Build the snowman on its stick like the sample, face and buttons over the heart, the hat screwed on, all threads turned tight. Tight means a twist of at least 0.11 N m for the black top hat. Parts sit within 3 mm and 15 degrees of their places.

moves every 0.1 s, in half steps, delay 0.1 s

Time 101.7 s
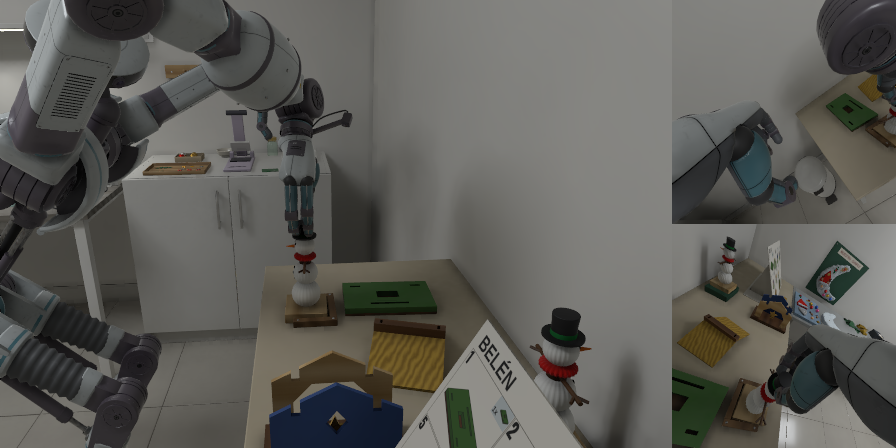C519 R482581482501600500482500402020t521538653i533579654m508579654e428478427 L468549557501600500400501499041t522484647i522399648m509446593e418512669

hold
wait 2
Rt501508498i500495499m500496499
Rt500499500i500499500m500499500
Ri500501500m500501500
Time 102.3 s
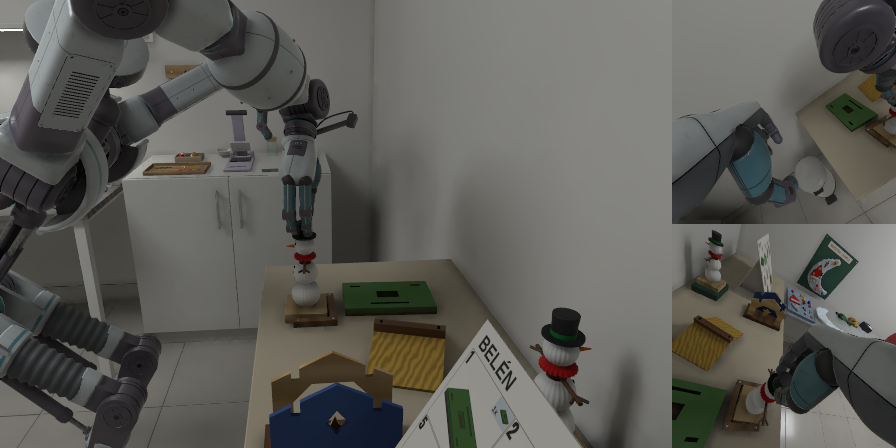C519 R482581482500600499481499402021t521538653i534580655m508579654e428478428 L468549557501600500400501499041t522484647i522399648m509446593e418512669

hold
Rt500500499i500502500m500501500
R500500500500494500500m500501500
R499500499500466500500t500495500i500505500m500505500e490506479
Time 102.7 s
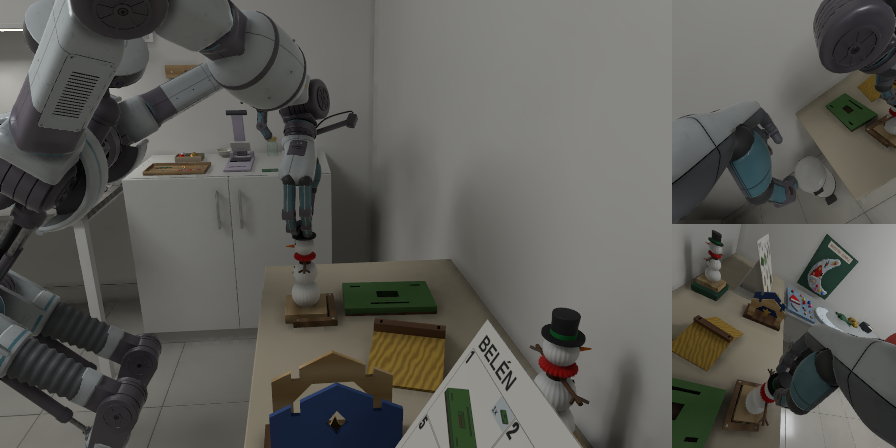C519 R482581482500600499481499402025t520536652i534581655m508580654e428478428 L468549557501600500400501499041t522484647i522399648m508446593e418512669

R499500499500434500500t501494501m500507500
R497500500500410500500t501494501m501505500
R496500499500396500500t501498501e452528416
R499500499500390500500
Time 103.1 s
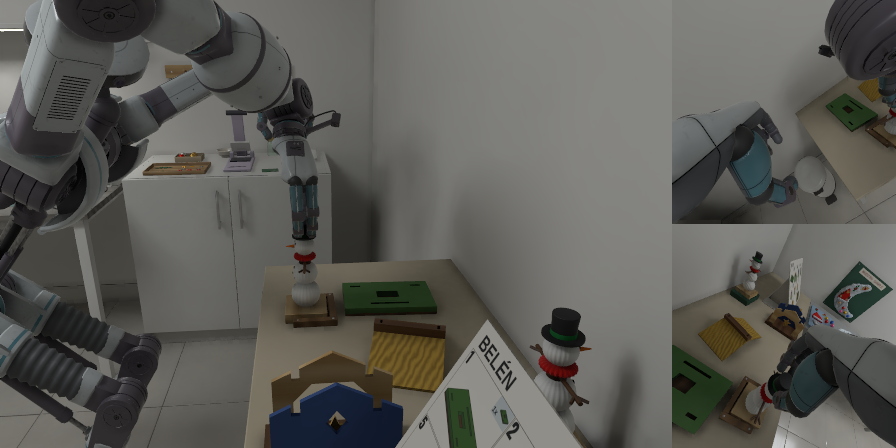C519 R482581482500600499519499402035t521530653i534586655m509587654e424479421 L468549557501600500400501499041t522484647i522399648m509446593e418512669

R500502497500388500500
R499500499501388499500
R499500499503388500500
R499500499503392500500
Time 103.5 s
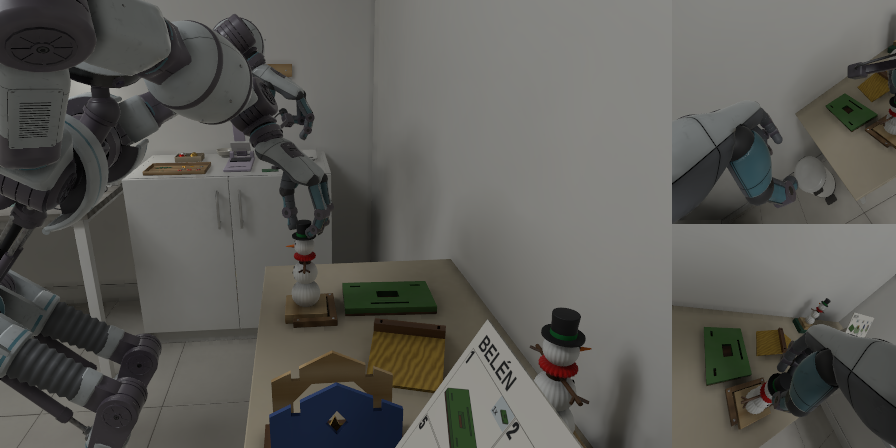C519 R482581482499600498582500443036t521530654i534586655m509587654e411490400 L468549557501600500400501499041t522484647i522399648m509446593e418512669

R500500497503398500500
R500500497503406497500
R501500499503414497500
R500502500503420500500
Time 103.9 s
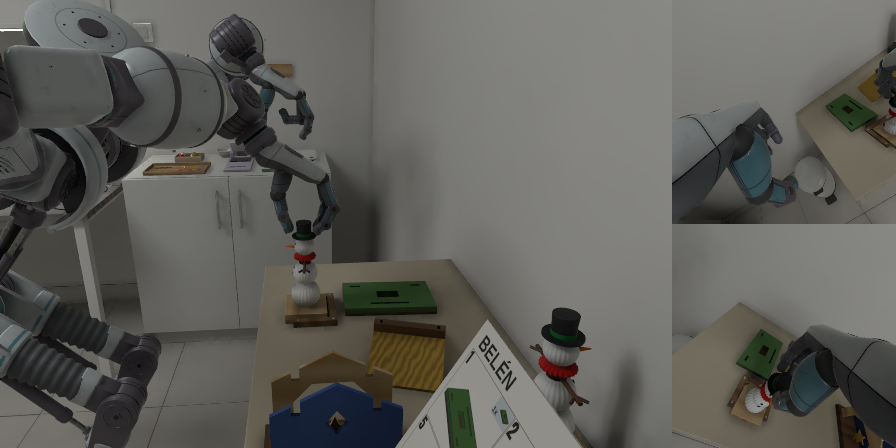C519 R482581482500600498599500511036t521530654i534586655m509587654e397511380 L468549557501600500400501499041t522484647i522399648m509446593e418512669

R501500501501422501500
R503498500503424500500
R504498499503426500500
R503500497501426501500
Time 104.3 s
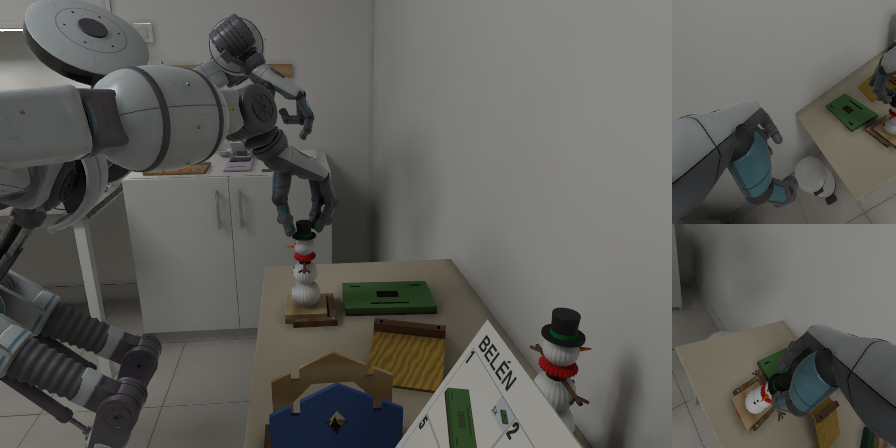C519 R482581482501600498579500561036t521530654i534586655m509587654e393522374 L468549557501600500400501499041t522484647i522399648m509446593e418512669

R503500500501426501500
R501500501501424501500
R501500501501422501500
R503500500500418503500
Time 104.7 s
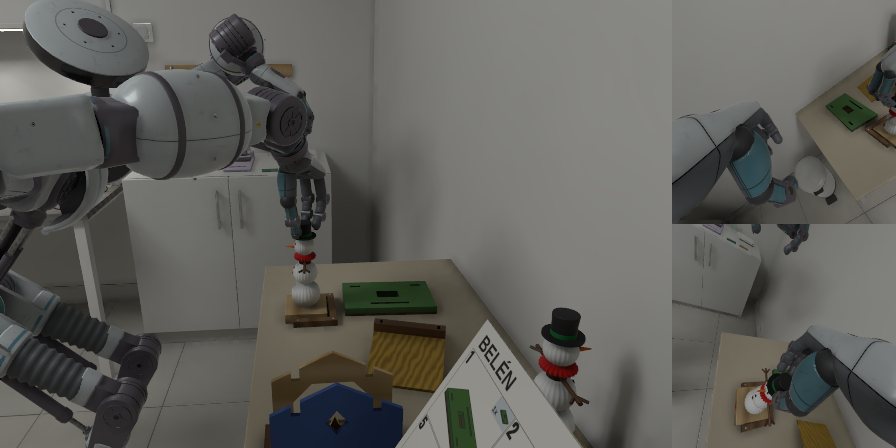C519 R482581482501600499532500595036t521530654i534586655m509587654e399523376 L468549557501600500400501499041t522484647i522399648m509446593e418512669

R503500500500412503500
R503500503500400503500
R503500503500392503500
R503500503499388501500
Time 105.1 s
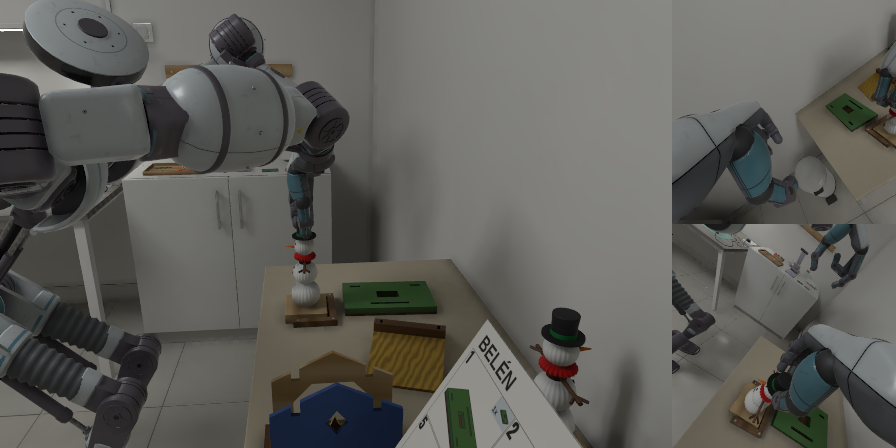C519 R482581482501600500469500595036t521530654i534586655m509587654e414519386 L468549557501600500400501499041t522484647i522399648m509446593e418512669

R501500504499388501500
R500500503497388503500
R500498503497388503500
R500498503496388501500e566470579
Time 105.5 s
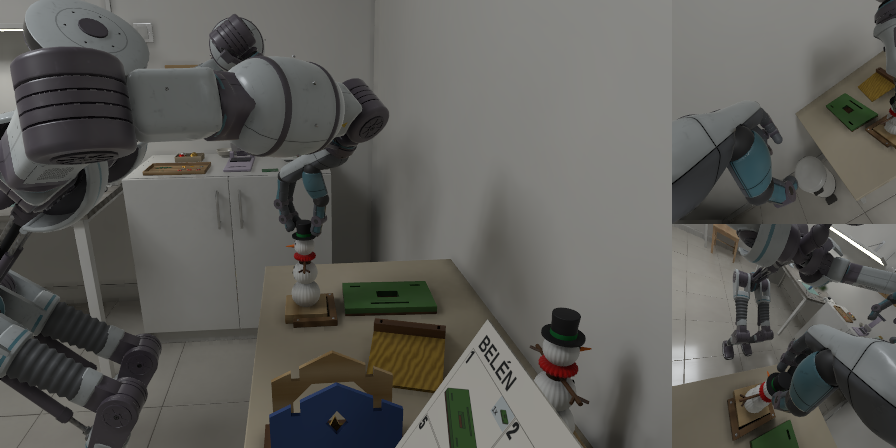C519 R482581482501600501411500546036t521530654i534586655m509587654e431514400 L468549557501600500400501499041t522484647i522399648m509446593e418512669

R500498503496388501500
R500498503496388501500
R499500501497392500500
R499500501497402500500
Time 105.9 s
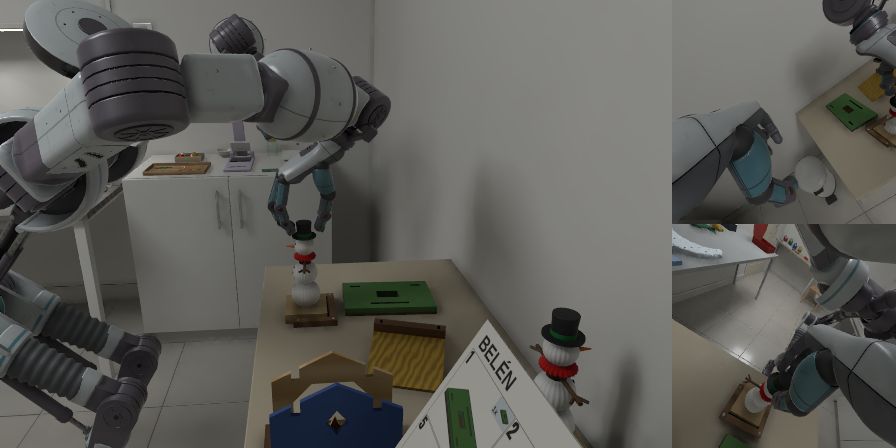C519 R483581482500600501404500470036t521530654i534586655m509587654e440510411 L468549557501600500400501499041t522484647i522399648m508446593e418512669

R499500501497422500500
R499498501497456500500
hold
hold
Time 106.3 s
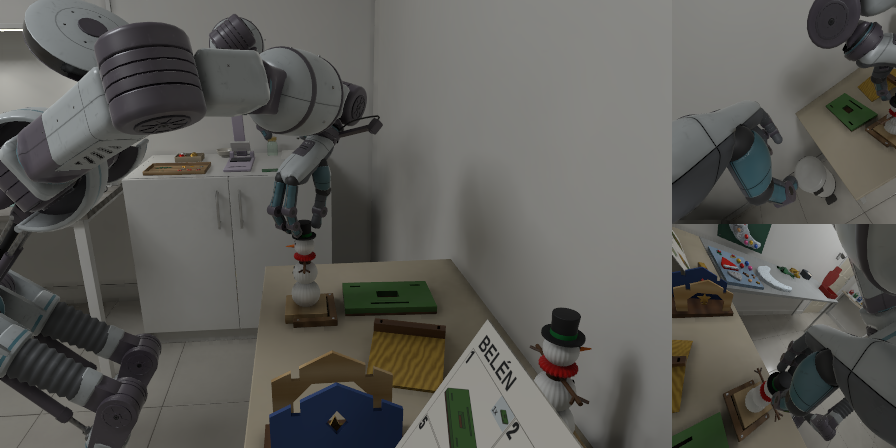C519 R482581483500600501426500432036t521530654i534586655m509587654e441509414 L468549557501600500400501499041t522484647i522399648m508446593e418512669

hold
Rt500504500i500497500m500497500
R499502499497502500500t500507500i500495500m500494500
Ri500495500m500491500
R499500499500506500500t500505500i500495500m500495500
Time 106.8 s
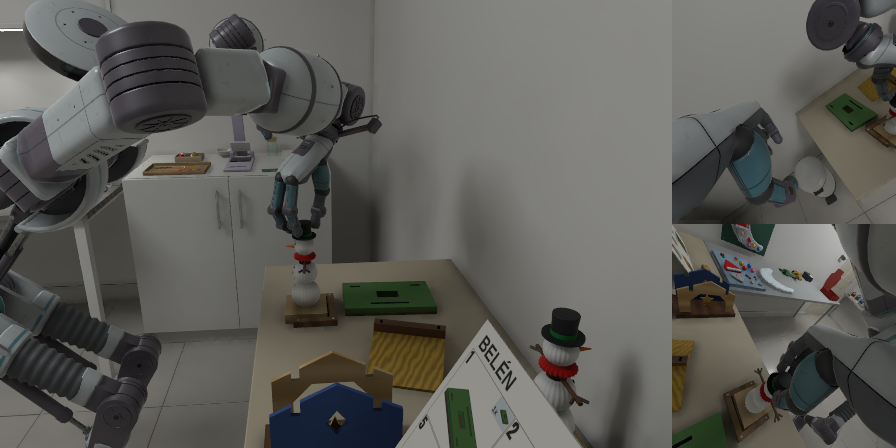C519 R482581482500600499426499432027t521535654i534582655m509582654e441509414 L468549557501600500400501499041t522484647i522399648m509446593e418512669

R501500499500532500500t500500499i500495500m500495500
R501500499500564500500t500507498i499497499m500498499
R501502499500590500500t502514496i499495498m499495497
R501502499501604499500t503521494i499493497m499493496
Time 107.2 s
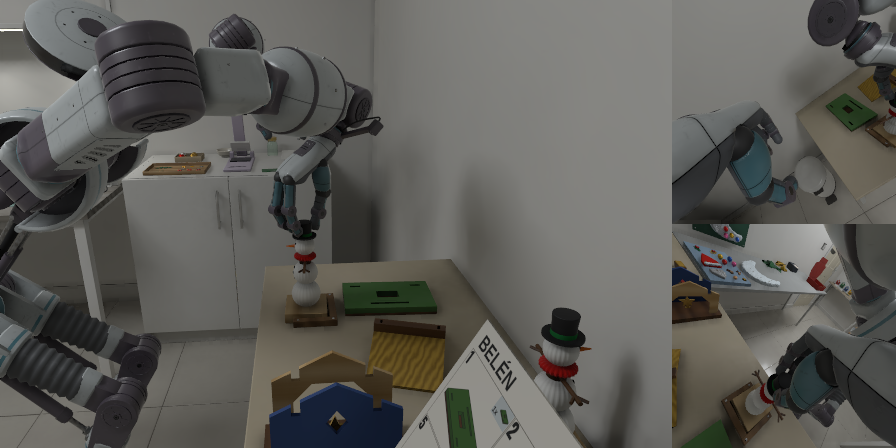C519 R482581482500600499410499456023t521536653i534579655m509579654e440509412 L468549557501600500400501499041t522484647i522399648m509446593e418512669

R501500499501612499500t503519495m499493497
R500500497503614500500i499492498
R500500497503612500500
R500500497503612497500
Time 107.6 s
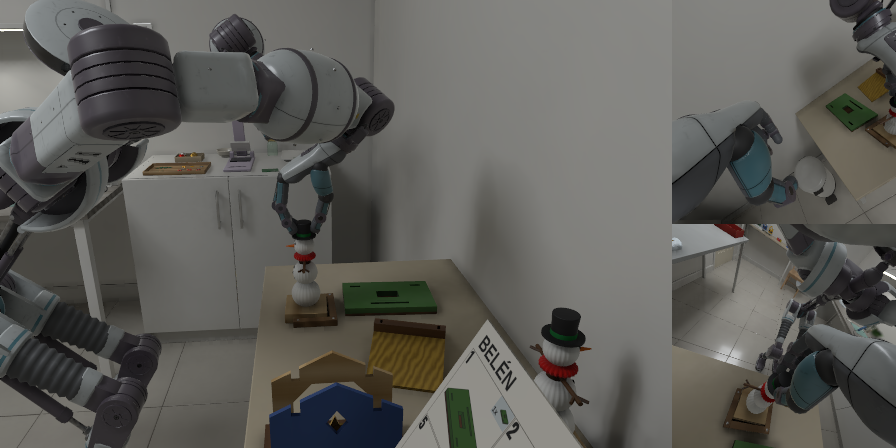C519 R482581482500600498405500531021t521538653i534580654m508578654e431511402 L468549557501600500400501499041t522484647i522399648m509446593e418512669

R499500499503612497500t502517495
R499500499503612497500
R499500499504612499500
R499500499503610497500
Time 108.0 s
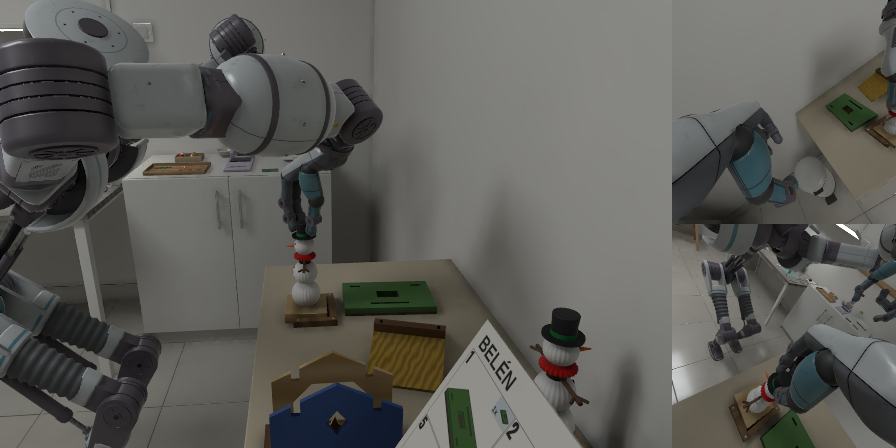C519 R482581482500600498454502589021t521538653i534580654m508578654e414515387 L468549557501600500400501499041t522484647i522399648m509446593e418512669

R499500499503604497500
R497500500503596497500
R499500501503588497500
R499500501501580496500e445512472
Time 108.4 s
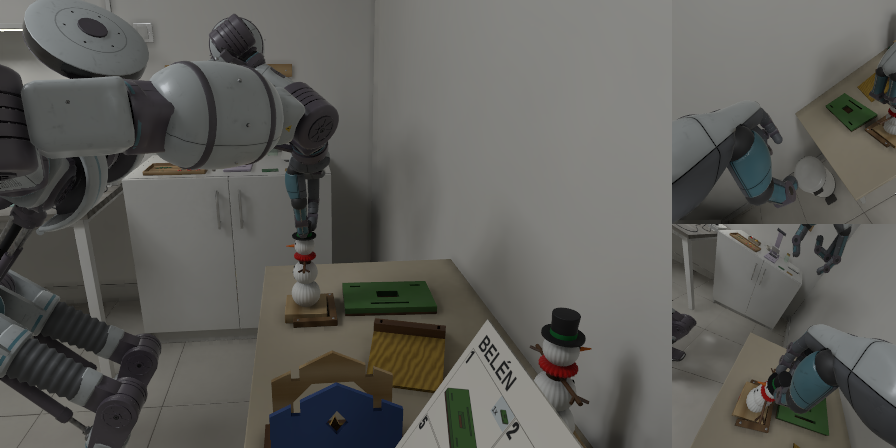C519 R482581482499600499523502597021t521538653i534580654m508578654e399519378 L468549557501600500400501499041t522484647i522399648m509446593e418512669

R499500501500576497500
R499502501500574497500
R499500501500572497500
R499500501500572497500
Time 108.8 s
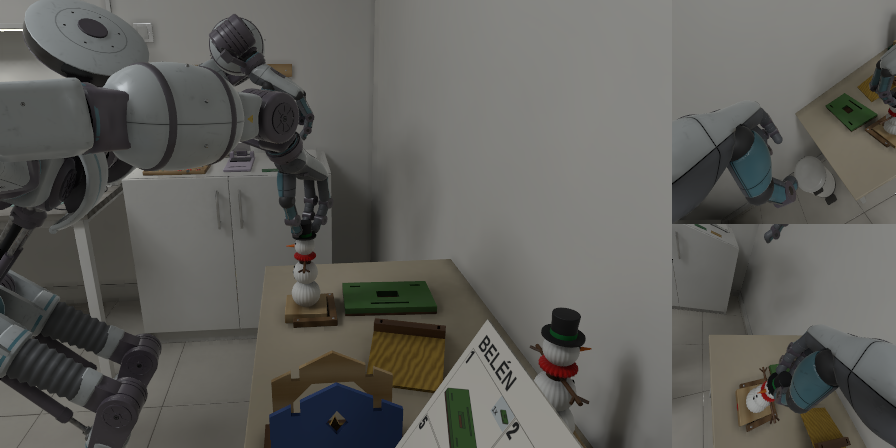C519 R482581482499600499569501572021t521538653i534579654m508578654e392516376 L468549557501600500400501499041t522484647i522399648m509446593e418512669

R500502500500572497500e494446520
R500502500497574497500e512454524
R499502501497574497500e531474523
R499502501499578499500e551490526
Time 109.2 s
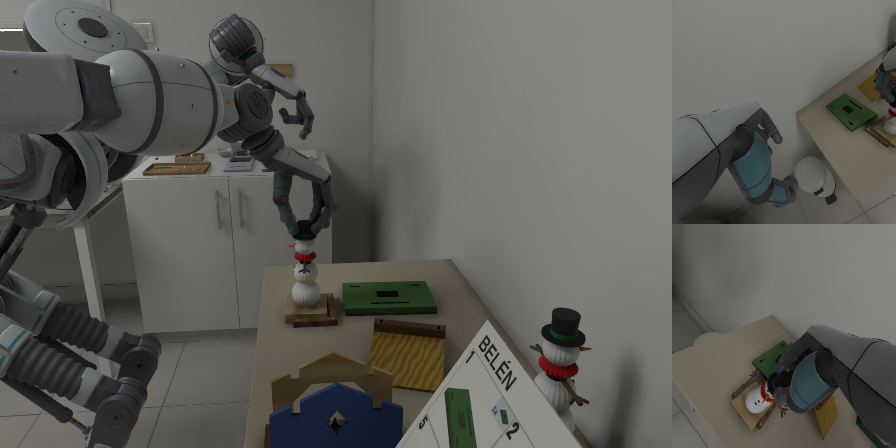C519 R482581482500600500596501529021t521538653i534580654m508578654e393508380 L467549557501600500400501499041t522484647i522399648m509446593e418512669

R501500501499586499500e566468545
R501500501497588500500
R501500501497572500500
R500500503500496500500
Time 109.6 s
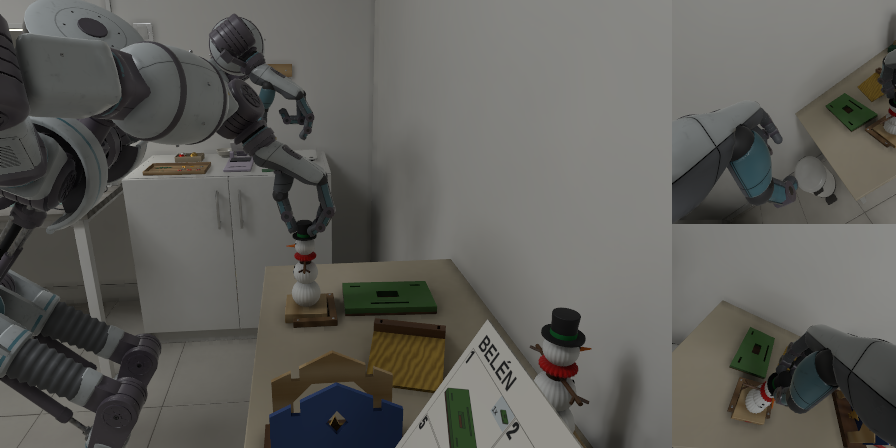C519 R482581482500600500598500479021t521538653i534580654m508578654e403502387 L468549557501600501400501499041t522484647i522399648m509446593e418512669

hold
hold
hold
hold
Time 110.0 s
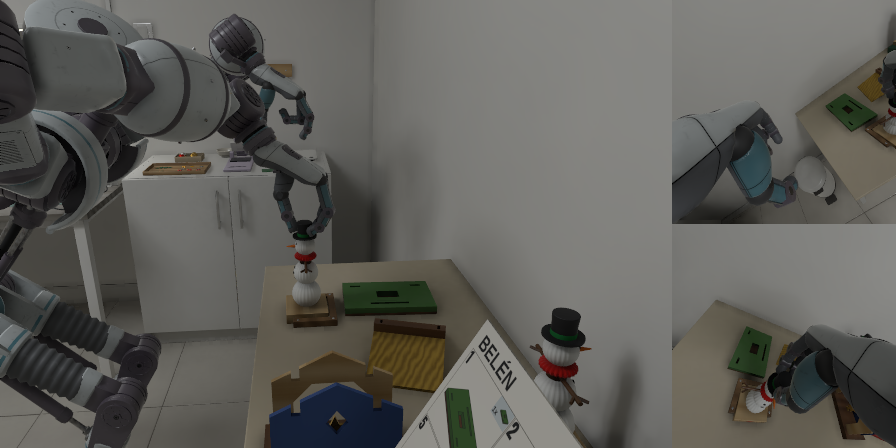C519 R482581482500600501598500480021t521538653i534580654m508578654e402502387 L468549556501600500400501499041t522484647i522399648m509446593e418512669

Rt502516496
Rt501512497i499493498m500495499
Rt501511497m500496499
R500500497500504500500
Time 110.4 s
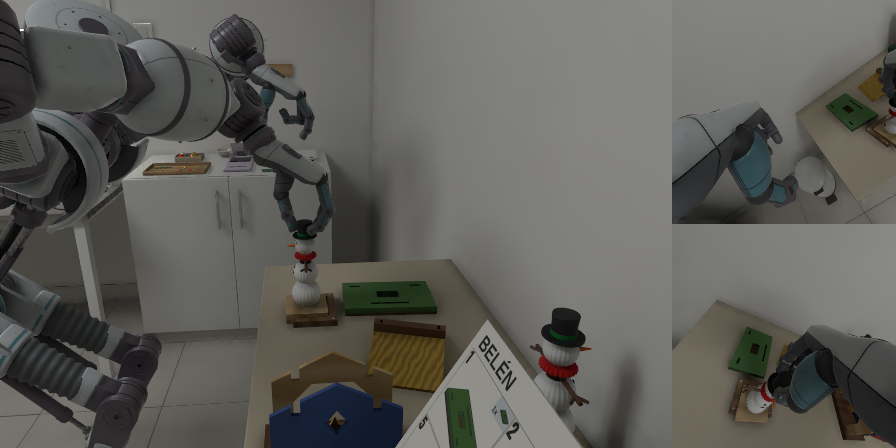C519 R482581482500600500598500481021t521538653i534580654m508579654e402502387 L468549557501600500400501499041t522484647i522399648m509446593e418512669

R500500500500510500500
R500502503500516500500
R500502503500520500500
R500502500500518500500t502513497m500495498
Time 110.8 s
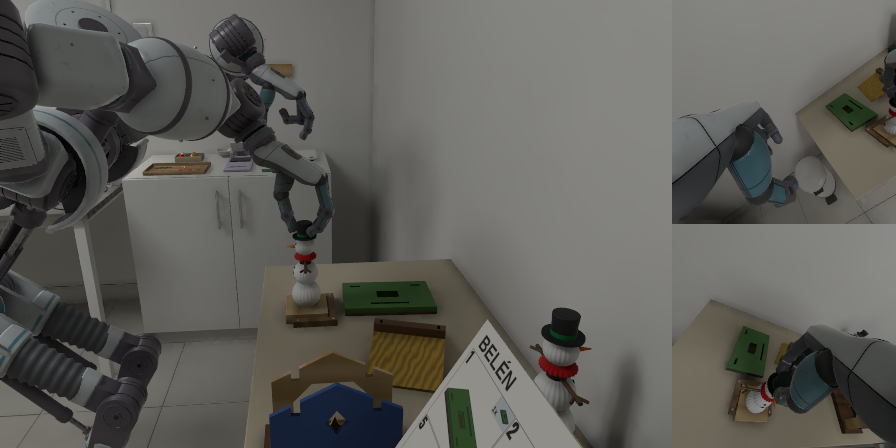C519 R482581482500600501597500475021t521537653i534579654m509579654e403501388 L468549557501600500400501499041t522484647i522399648m509446593e418512669

hold
hold
Rt502515496i498492498m500494498
Rt502517495
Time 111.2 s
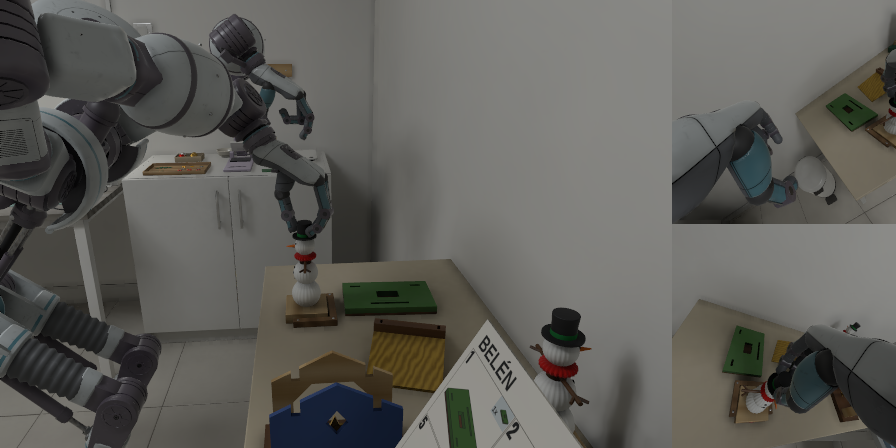C519 R482581482500600501594500467021t521538653i534579654m509579654e405498390 L468549557501600500400501499041t522484647i522399648m508446593e418512669

R500504500t502518495i498491498m500493498
Ri499491497
Rt502517495m500493497
hold
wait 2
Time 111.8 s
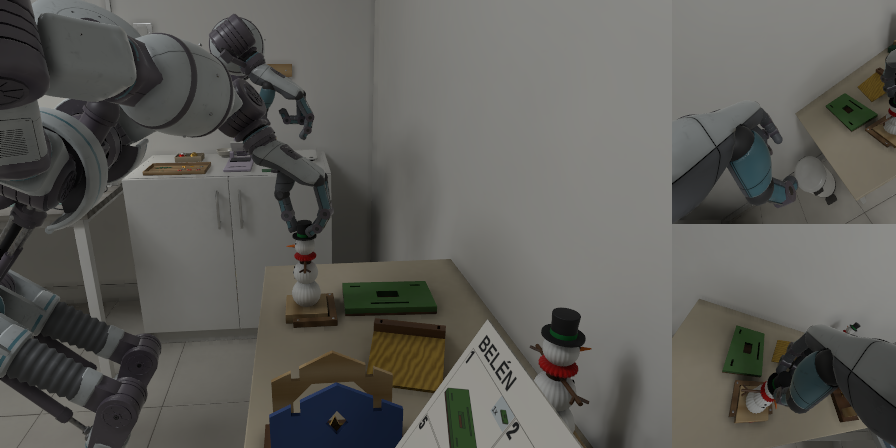C519 R482581482500600501594500467020t521538653i534579654m509578654e405498390 L468549557501600500400501499041t522484647i522399648m509446593e418512669

hold
R501502499500504500500
R501502499500510500500
R500502500499514501500
R500502500499518501500
R500502500499526499500
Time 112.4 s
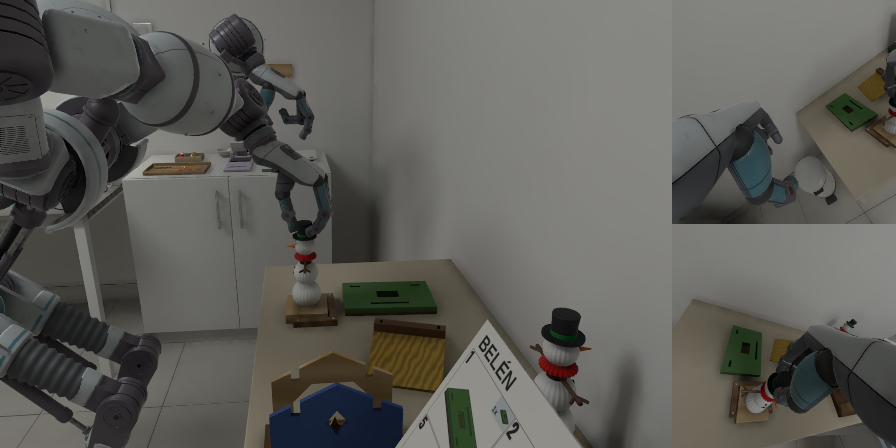C519 R482581482500600500592500461021t521538653i534579654m509579654e407495393 L468549557501600500400501499041t522484647i522399648m509446593e418512669

R500502500499534499500
R501502501500546500500
R501502501499558501500
R501502501499572501500
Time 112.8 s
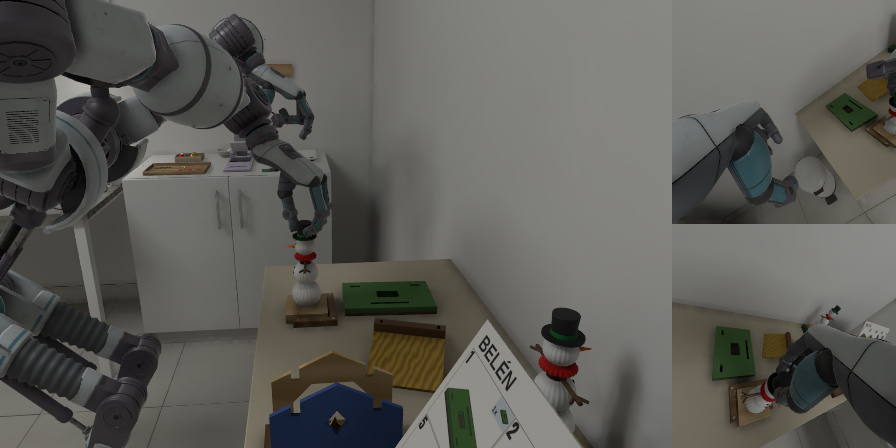C519 R482581482500600501578500437021t521538653i534579654m509578654e413487403 L468549557501600500400501499041t522484647i522399648m508446593e418512669

R501502501497584500500e563468584
R501502501497590500500e570496569
R503502500499592501500
R503502500499584501500e547494560
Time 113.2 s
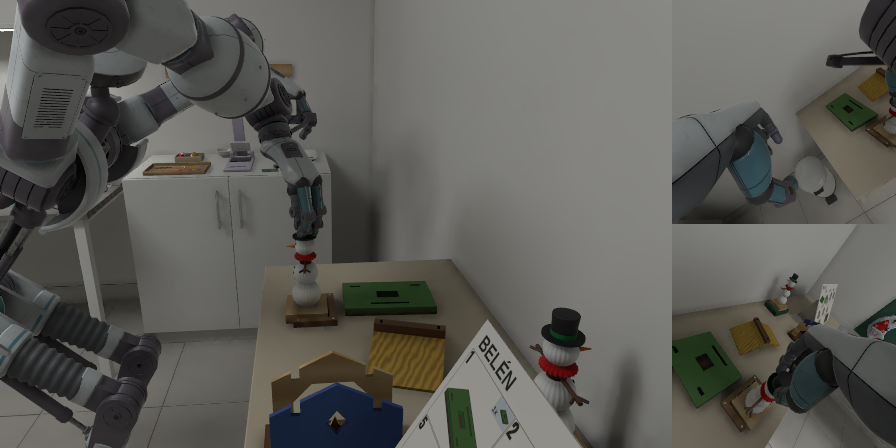C519 R482582482500600500531500405020t521538653i534579654m509578654e425484417 L468549557501600500400501499041t522484647i522399648m509446593e418512669

R501502501499574501500
R501502501499548501500
R501502499499522501500
hold
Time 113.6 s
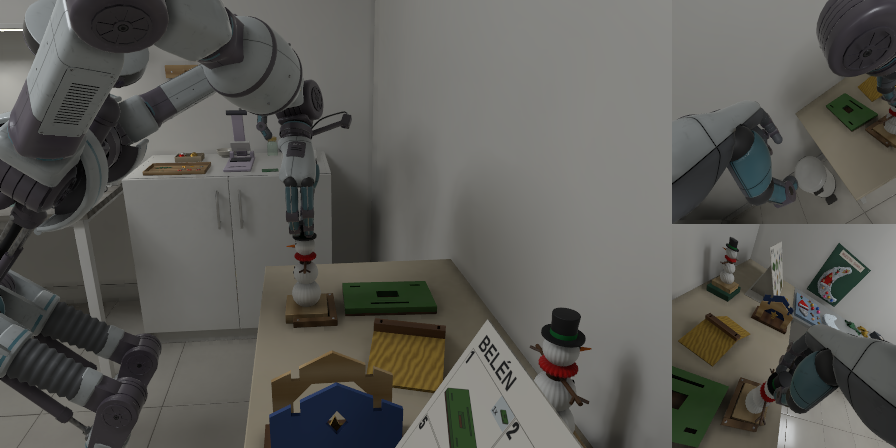C519 R482582483500600500489500401020t521538653i534579654m509579654e429482424 L468549557501600500400501499041t522484647i522399648m509446593e418512669

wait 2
Rt502510498i499494499m500496499
Rt500502500i500499500m500499500
R500502500500498500500t500499500i500501500m500501500
hold
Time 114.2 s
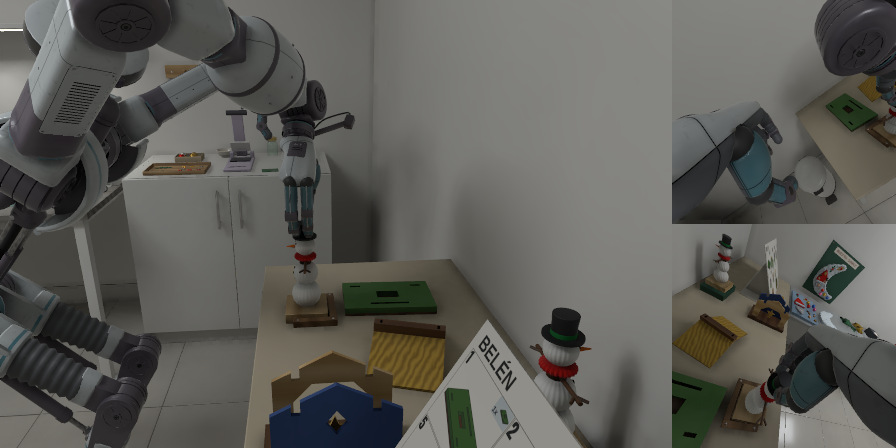C519 R482581482499600499487499401022t521536653i534580654m509579654e430482424 L468549557501600500400501499041t522484647i522399648m509446593e418512669

Rt500500499i500501500m500501500
R501500499500494500500t500499500i500501500m500501500
R500500500500466500500t500497500i500504500m500505500
R499500499501436501500t501494500i500505500m500507500e478514457
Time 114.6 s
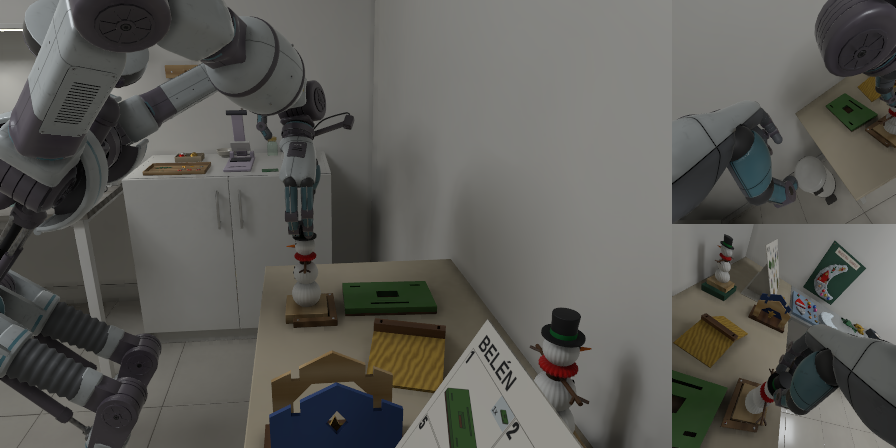C519 R482582482499600499489499401025t521535653i534581654m509580654e429482424 L468549557501600500400501499041t522484647i522399648m508446593e418512669

R497500497501410501500m500505500
R497500497500396500500
R499500499501388499500t500499500
R499500501501388499500e429570382
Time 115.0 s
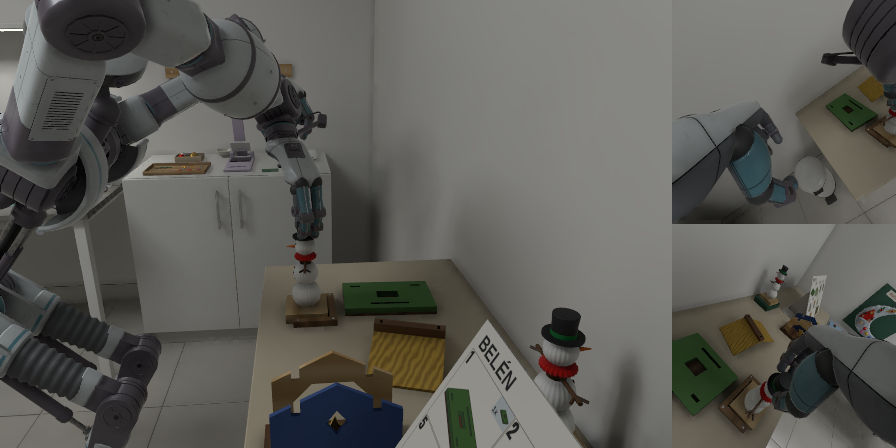C519 R482582482499600499552500414036t521530653i534586654m509586654e419488408 L468549557501600500400501499041t522484647i522399648m509446593e418512669

R500500500503390500500
R499500499503392500500
R500498497503398500500
R499498499503406500500
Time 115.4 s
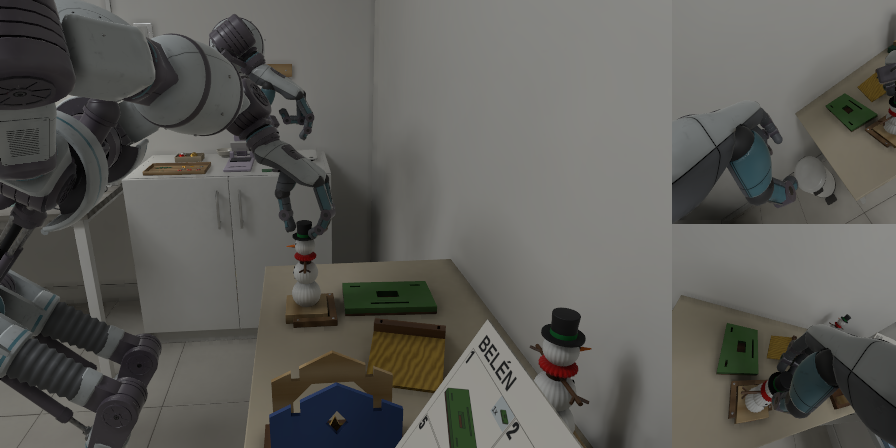C519 R482582482498600498596501474037t521529653i534586654m509586654e404506386 L468549557501600500400501499041t522484647i522399648m509446593e418512669

R501500499504412499500
R503500500504416499500
R503500500503418500500
R503498500503420500500
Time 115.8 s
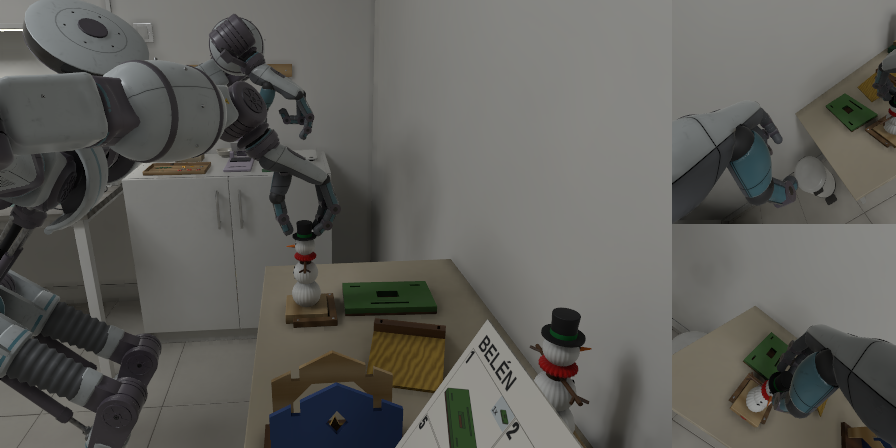C519 R482582482499600498596501527037t521529653i534586654m509586654e396519377 L468549557501600500400501499041t522484647i522399648m509446593e418512669

R503498500503424500500
R503500500504426501500
R503500500503424503500
R503500500501424501500
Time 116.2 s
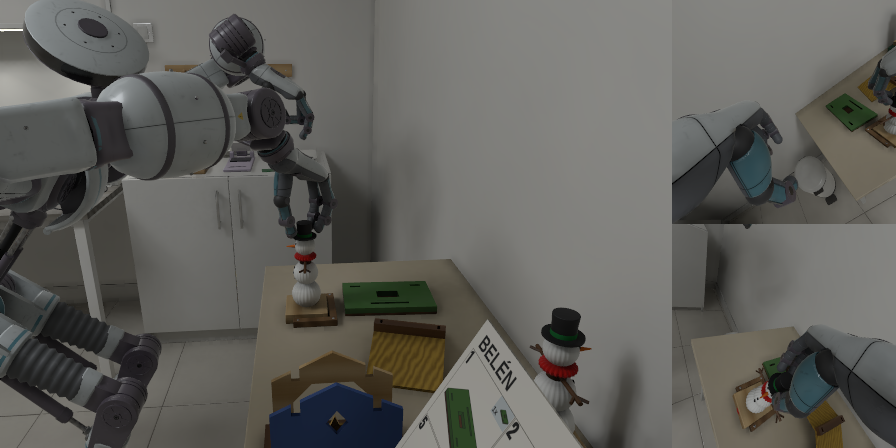C519 R482582482500600499564501577037t521529653i534586654m509586654e395526374 L468549557501600500400501499041t522484647i522399648m509446593e418512669

R503498500501424501500
R503500500501418501500
R503498500501412501500
R504500501501406504500
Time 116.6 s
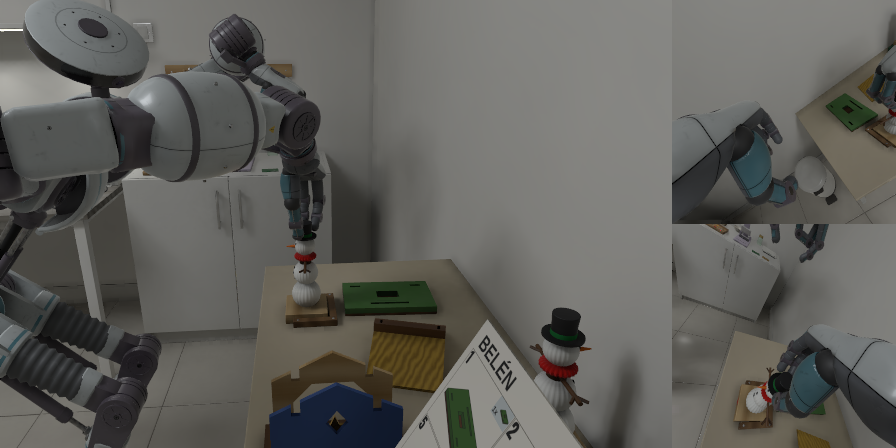C519 R482582482501600499514501599037t521529653i534586654m509586654e404524378 L468549557501600500400501499041t522484647i522399648m508446593e418512669

R503498503500398503500
R503500503500392503500
R503498503500388503500
R501498504499388504500
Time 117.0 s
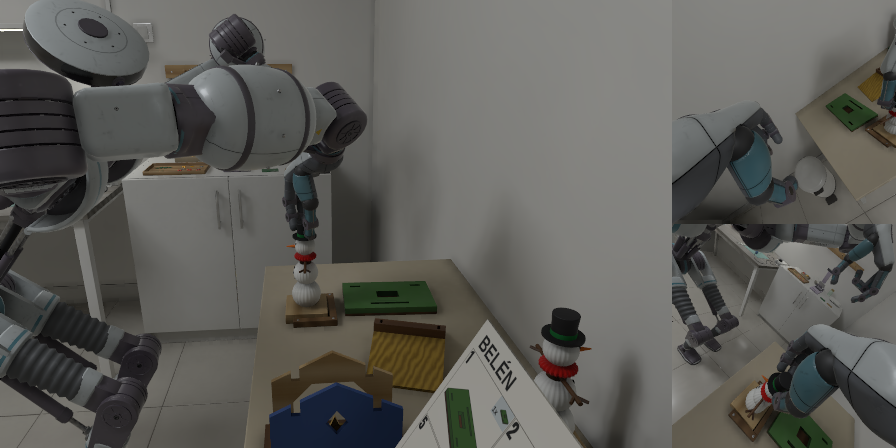C519 R482582482501600500446500584037t521529653i534586654m509586654e421518390 L468549557501600500400501499041t522484647i522399648m509446593e418512669

R501498504497388503500
R500500503499388501500
R500498503499388501500
R499498501497388503500
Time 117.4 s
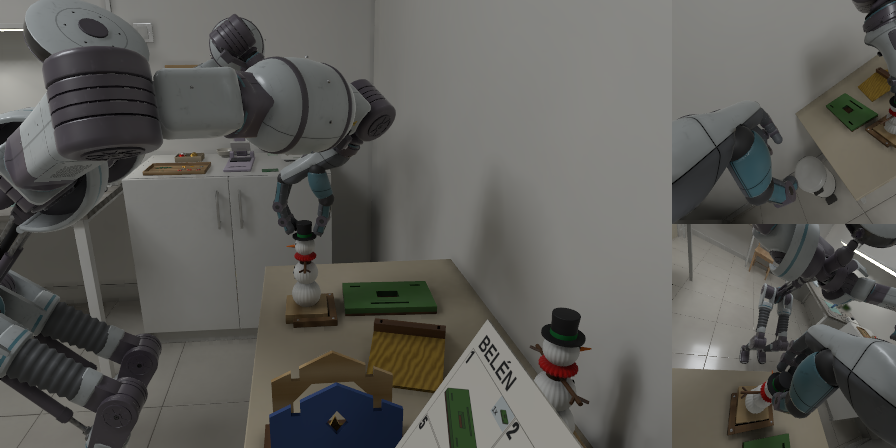C519 R483582482500600501402500521037t521529653i534586654m509586654e435515404 L468549557501600500400501499041t522484647i522399648m509446593e418512669

R500498503496388501500
R500498503497392500500
R499498501497402500500e514472534
R499498501497422500500e504466527
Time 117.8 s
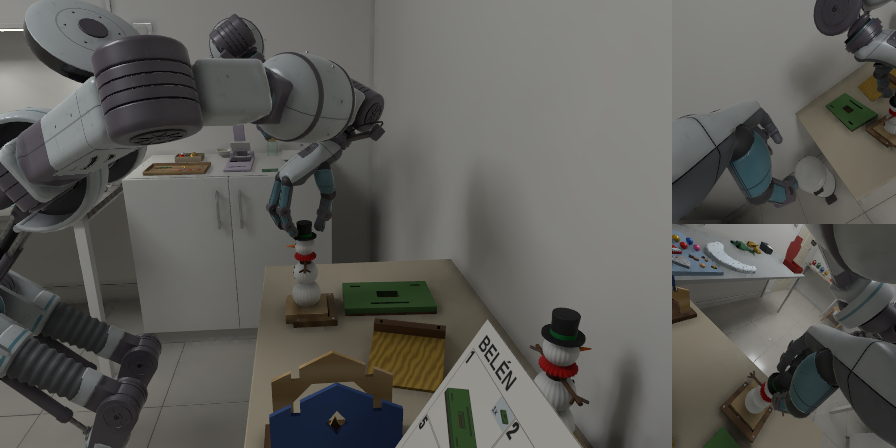C519 R483581482499600501414500448037t521529653i534586654m509586654e441511413 L468549557501600500400501499041t522484647i522399648m509446593e418512669

R499498501497456500500
hold
hold
hold
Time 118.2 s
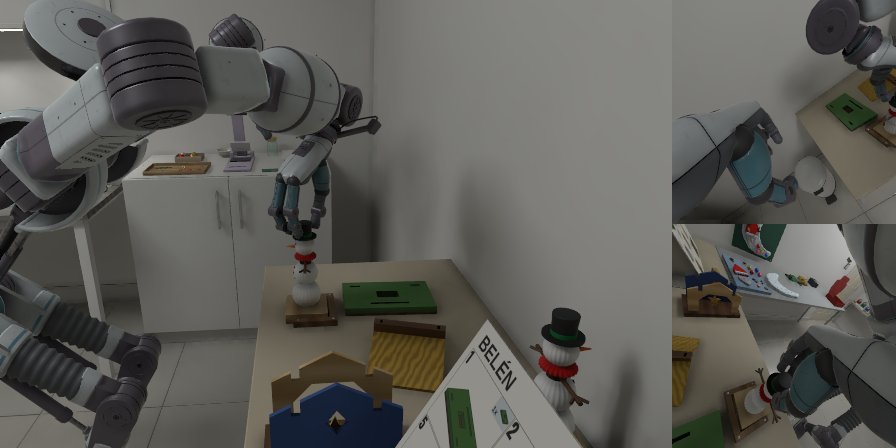C519 R482581482499600499432499427037t521529653i534586654m509586654e441508415 L467549557501600500400501499041t522484647i522399648m509446593e418512669

hold
hold
R500498500501500499500t500502500i500498500m500498500
R501496499t500506500i500495500m500495500
Rt500509500i500491500m500491500
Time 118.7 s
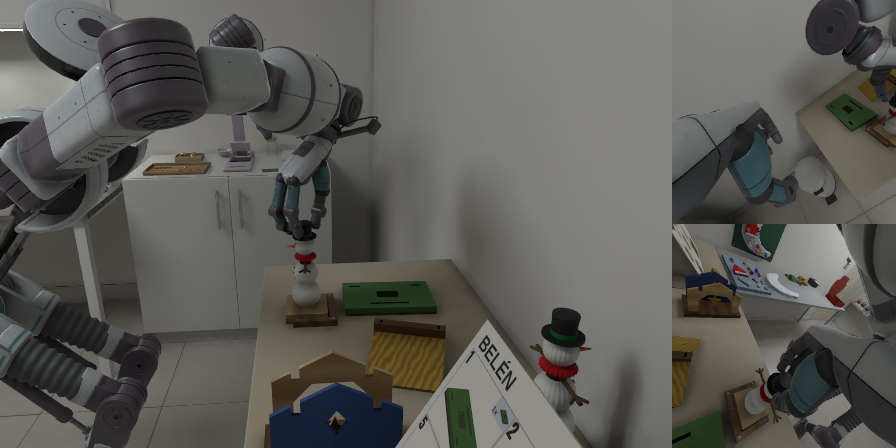C519 R482581482500600500431499427034t521530653i534585654m509585654e441508414 L468549557501600500400501499041t522484647i522399648m509446593e418512669

R499498499500506500500t500504500i500496500m500496500
R500500500500534500500t500503500i499495500m500496500
R500500500501566499500i499499499m500499499
R501502499501592499500t501510497i499496498m499496498
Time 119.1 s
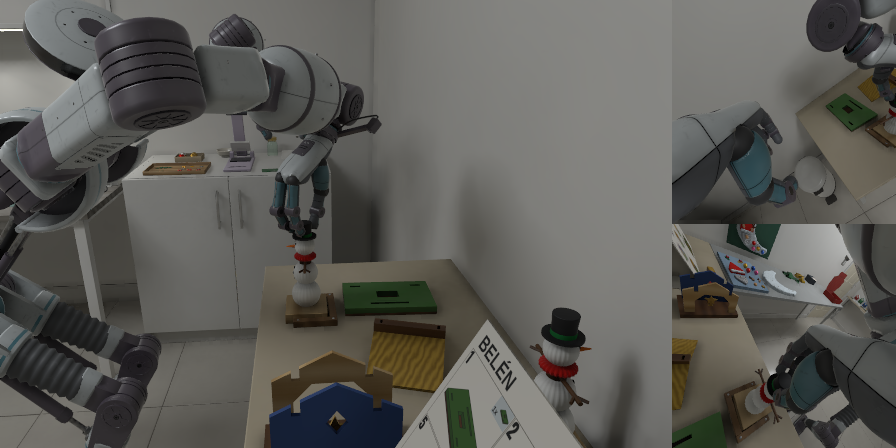C519 R482581482500600500425500433024t521535653i534579655m509580654e441508414 L468549557501600500400501499041t522484647i522399648m509446593e418512669

R501502499501604501500t502517495i499493498m499493497
R501500499501610501500t502517495i499492498
R501500499501612501500i499491498m500492498
R500500497503614500500
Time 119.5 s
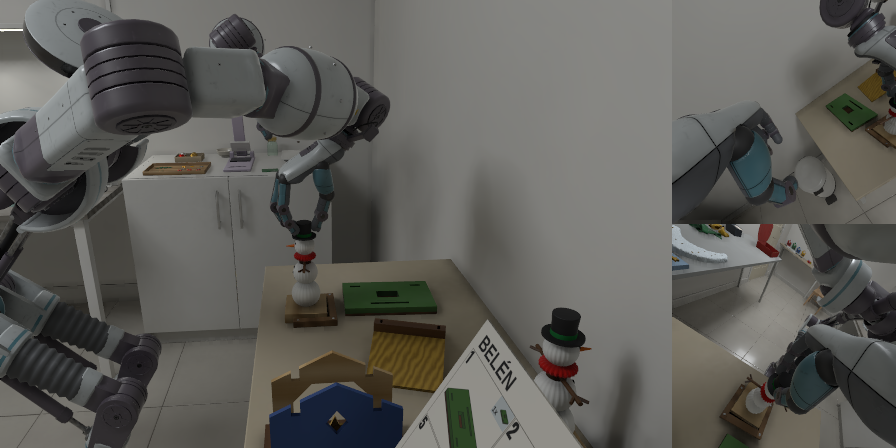C519 R483581482500600499400500495021t521538652i534579654m509579654e437509409 L468549557501600500400501499041t522484647i522399648m509446593e418512669

R500500497503608500500
R499502499503584500500
R500502500503558500500
R500500500501542499500
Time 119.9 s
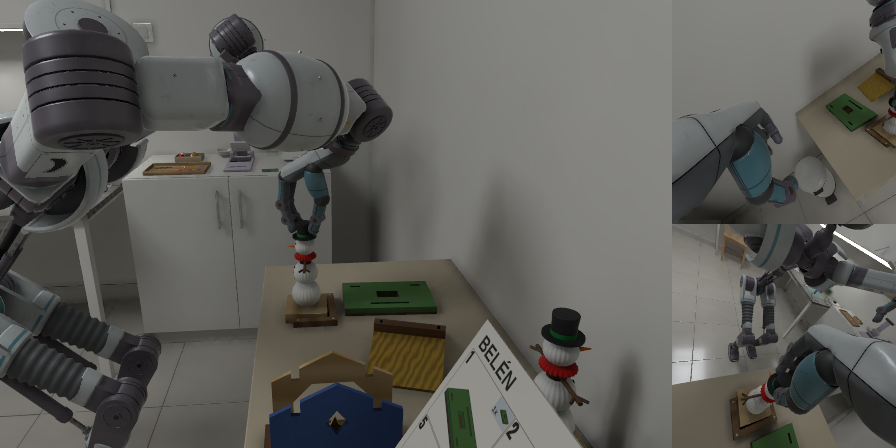C519 R482581482500600500424500565021t521537653i534578654m509579654e424513395 L468549557501600500400501499041t522484647i522399648m509446593e418512669

R501500501500488500500
hold
hold
hold
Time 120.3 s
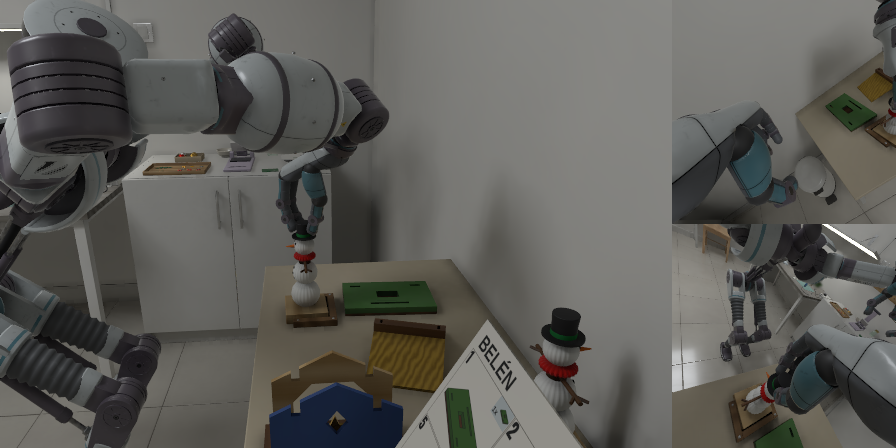C519 R483581482499600500424500565021t522537653i534578654m509578654e425513396 L468549557501600500400501499041t522484647i522399648m509446593e418512669

hold
R499502499500502500500
R500502500500508500500
R501502501500516500500
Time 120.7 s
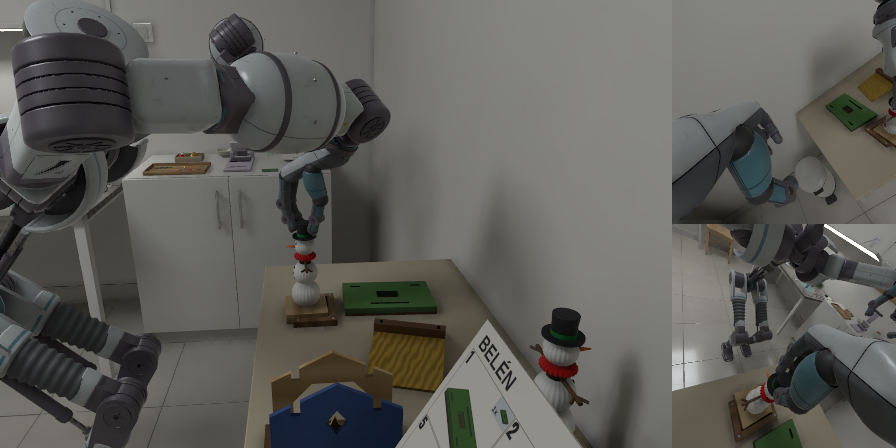C519 R482581482499600500424500565021t522537653i534578654m509578654e425513396 L468549557501600500400501499041t522484647i522399648m509446593e418512669

R500502500499520499500
R500502500500518500500
R500502500500510500500
hold
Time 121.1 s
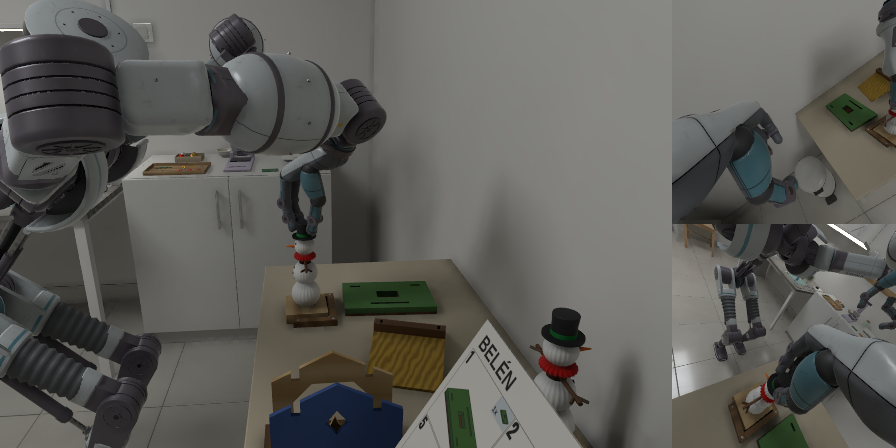C519 R482581482499600500433500574021t522537653i534578654m509578654e422513393 L468549557501600500400501499041t522484647i522399648m508446593e418512669

hold
hold
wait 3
R500502500500502500500
R500502500500508500500
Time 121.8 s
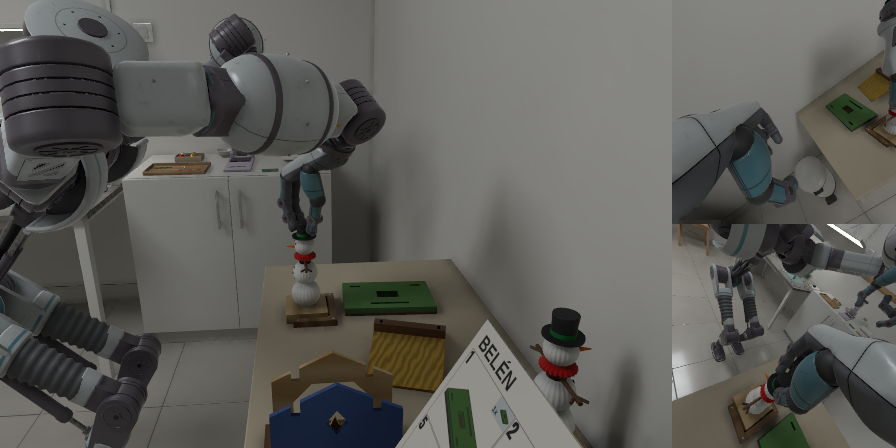C519 R482581482499600500433500574021t522537653i534578654m509578654e422513393 L468549557501600500400501499041t522484647i522399648m508446593e418512669

R501502499500514500500
R501502499500520500500
R501504501500526500500
R500504500500536500500
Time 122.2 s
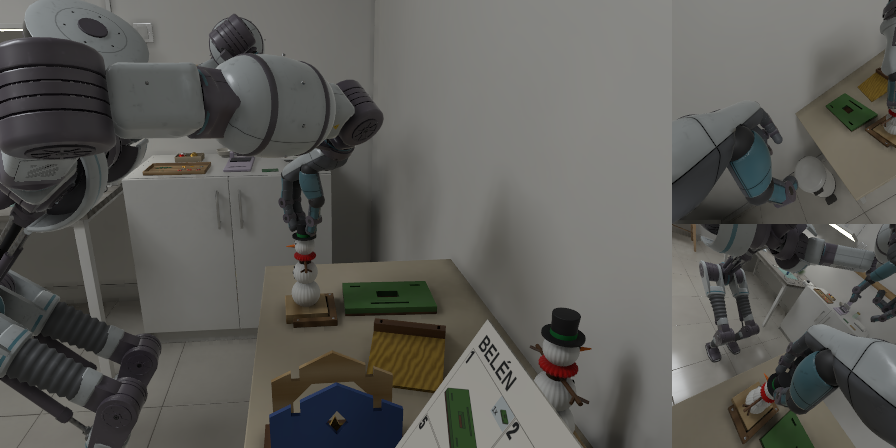C519 R482581482499600499442500581021t522537653i534578654m509578654e419514391 L468549557501600500400501499041t522484647i522399648m509446593e418512669

R500502500499544499500
R500502500501548499500
R500502500501548499500
R499504499501548499500
